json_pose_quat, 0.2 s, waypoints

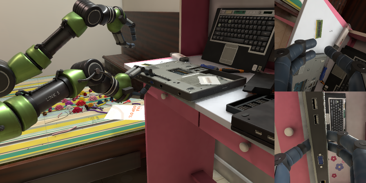R 815 157 16, 96 27 2, -2 0 100, 17, tips 0 -17 144, 12 17 145, -12 17 145. L 838 357 121, 61 29 -74, 67 32 67, 14, tips 0 16 146, 12 -15 147, -12 -15 147. Camera 473 -572 258, 36 87 -33, 92 -39 -5
{"right": {"position": [0.815, 0.157, 0.016], "rotation": [0.432, 0.422, 0.560, 0.567], "gripper": 0.017, "thumb": [0.000, -0.017, 0.144], "index": [0.012, 0.017, 0.145], "middle": [-0.012, 0.017, 0.145]}, "left": {"position": [0.838, 0.357, 0.121], "rotation": [0.192, 0.498, 0.789, 0.304], "gripper": 0.014, "thumb": [0.000, 0.016, 0.146], "index": [0.012, -0.015, 0.147], "middle": [-0.012, -0.015, 0.147]}}

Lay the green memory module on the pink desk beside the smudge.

{"right": {"position": [0.822, 0.160, 0.016], "rotation": [0.438, 0.436, 0.555, 0.557], "gripper": 0.002, "thumb": [0.000, 0.010, 0.130], "index": [0.012, -0.007, 0.135], "middle": [-0.012, -0.006, 0.136]}, "left": {"position": [0.838, 0.358, 0.121], "gripper": 0.013, "thumb": [0.000, 0.015, 0.145]}}
